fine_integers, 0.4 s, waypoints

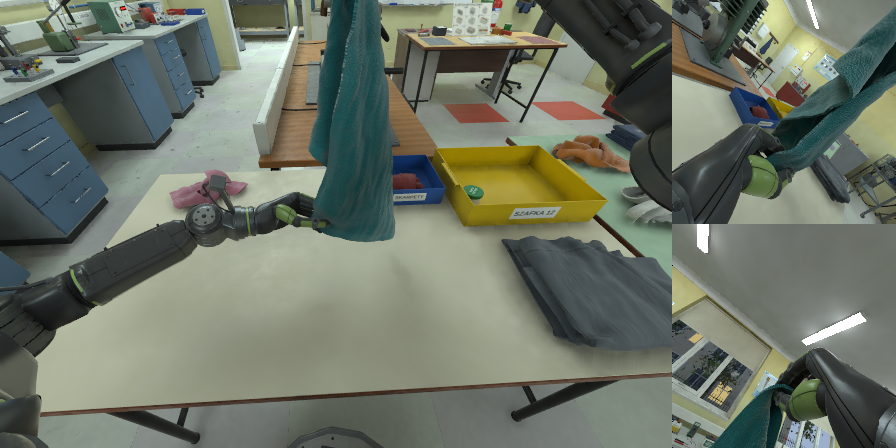R 551 33 600, -10 98 -20, -1 20 98, 0, tips 17 42 123, 22 56 126, 4 54 123, -13 50 122, -28 52 109. L 481 81 167, -21 -96 -17, -98 22 0, 0, tips 16 -42 122, 21 -58 125, 4 -57 124, -12 -54 122, -28 -56 109. Base. Head 8 44. Camera 107 5 529, 71 10 -70, 14 -99 -1
55077,3271,59992,1142,-23763,-19478,0,1700,4231,12276,2152,5631,12560,379,5371,12302,-1250,5031,12181,-2803,5250,10881,48099,8062,16725,11531,-14378,9752,1,1594,-4227,12229,2145,-5757,12490,415,-5700,12413,-1205,-5379,12192,-2774,-5576,10942,0,0,0,1378,7676

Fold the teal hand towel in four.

54770,4519,60087,1179,-23854,-19368,0,1701,5438,11737,2045,4533,12136,396,5231,12254,-1251,5025,12182,-2799,5246,10882,47933,8913,16709,11494,-14346,9801,0,1693,-5425,11731,2072,-4857,12174,419,-5454,12323,-1206,-5370,12193,-2773,-5570,10943,-1306,4391,1554,1375,7689
